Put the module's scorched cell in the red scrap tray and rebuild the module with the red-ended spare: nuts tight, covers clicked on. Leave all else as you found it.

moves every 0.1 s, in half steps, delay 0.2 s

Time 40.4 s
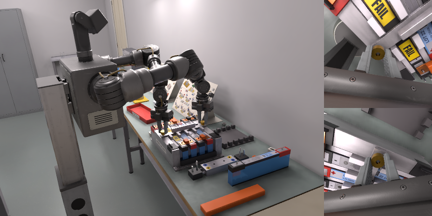C521 R547651577500600500590500456025e526555524 L491651555500600500591500458025e481557609

R500500500500380500500e501502498 L498500499500378500500e501496496
R500500500500380500500e500500500 L498500499500380500500
R500500500500384500500e500498500 L498500499500384500500
R500500500500402500500 L500500500500402500500
R500500500500428500511 L500500500500426500511
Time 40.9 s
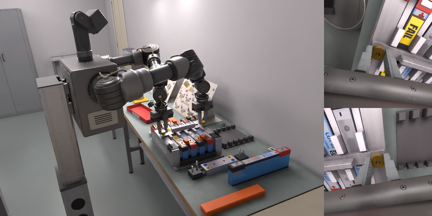C521 R547651577500600500584500554025e526555524 L491651555500600500582500557025e481556609

R500500500500458500500 L500500500500458500500
hold
hold
R500498500500506500500 L500500500500506500500
R500498500500532500500 L500500500500530500500e500488494
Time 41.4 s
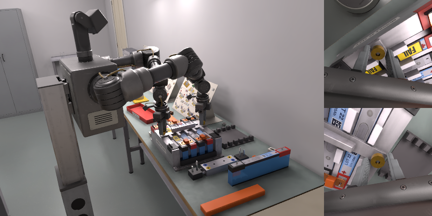C521 R547651577500600500544500590036e525553525 L491651555500600500541500591036e481559610

R500500500500562500500 L500500500500560500500
R498500499500590500500 L501498498500592500500
R498500499500610500500 L498500499500612500500
R500500500500620500500 L498500499500620500500
R500500500500622500500 L500500500500620500500e500474489
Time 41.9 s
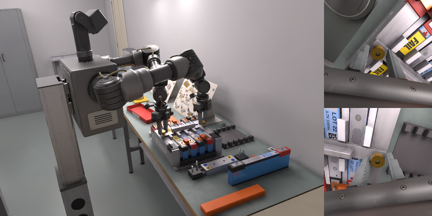C521 R547651577500600500573500568036e526556524 L491651555500600500571500571036e481557609

R500500500500622500500 L500498500500622500500
R501500498500620500500e501516496 L500498500500622500500
R501500498500622500500 L498500499500622500500
R500500500500620500500e500502500 L500500500500620500500
R497502501500620500500e500502500 L500500500500620500500
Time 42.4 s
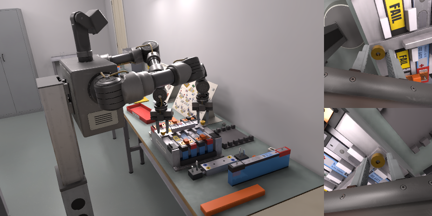C521 R547651577500600500596500471036e527562523 L491651555500600500597500474036e481551607

R497498501500620500500e501496503 L500498500500620500500
R497500501500622500500e500500500 L498500499500622500500
R500498500500622500500e498498499 L500498500500622500500
R499504497500620500500e499504502 L498502499500622500500
R502494501500620500500e500496500 L502496501500622500500
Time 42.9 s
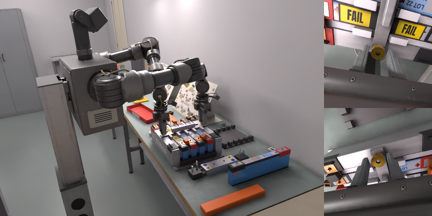C521 R547651577500600501523501403036e527562522 L491651555500600500527500404036e481545603

R500500500500622500500e500502500 L500500500500622500500
R498504499499622502500e499502502 L498502499500622500500e497504503
R502496501500622500500e499492502 L500496500500620500500
R500498500500622500500e499498502 L500500500500620500500e500506504
R498500499500622500500e500502500 L499500502500622500500e500506506
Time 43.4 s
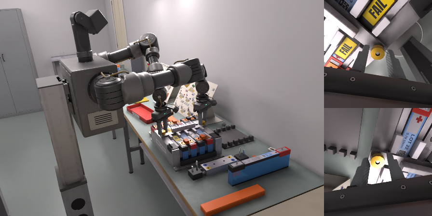C521 R547651577500600500428500431036e527563522 L491651555500600500430500429036e480542600

R498500499500620500500e502502501 L500500500499620502500
R500500500500622500500e499500502 L500500500500622500500e500500500
R500500500500622500500e497502501 L500500500500622500500
R500500500500620500500e500500500 L498500499500622500500e500494496
R498500499500618500500 L500500500500618500500
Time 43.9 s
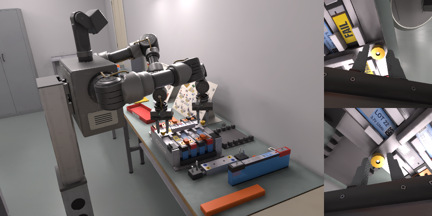C521 R547651577500600500404500528036e527563523 L491651555500600500403500525036e480542601

R500500500500600500500 L500500500500598500500
R500500500500574500500 L500500500500572500500
R500500500500540500500 L500500500500542500500
hold
R500500500500502500500
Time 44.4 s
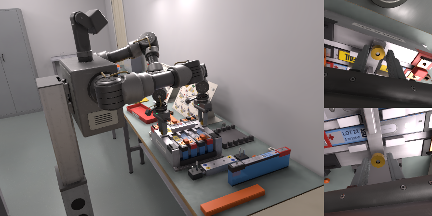C521 R547651577500600500462500592036e527565523 L491651555500600500458500591036e480540599

R500500500500500500476 L500500500500500500476
hold
hold
hold
hold
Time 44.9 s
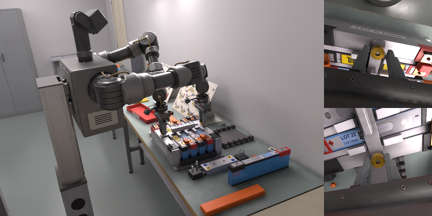C521 R547651577500600500468500595027e527566523 L491651555500600500465500594035e480539599

hold
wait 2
R500498500500470500500e500488500 L498500499500468500500
R500498500500438500500 L498500499500436500500
R500498500500406500500 L498500499500406500500
R500498500500390500500 L498500499500390500500
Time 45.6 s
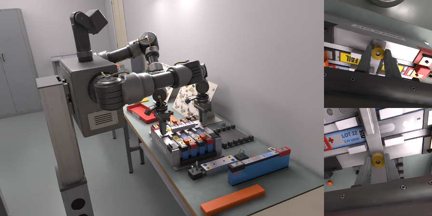C521 R547651577500600500456500590026e527565523 L491651555500600500453500588025e480540599

R500498500500380500500e497468503 L498500499500380500500e502518516
R500498500500380500500 L498500499500378500500
R500498500500380500500 L498500499500380500500
R500498500500380500500 L498500499500378500500
R500498500500380500500 L498500499500378500500
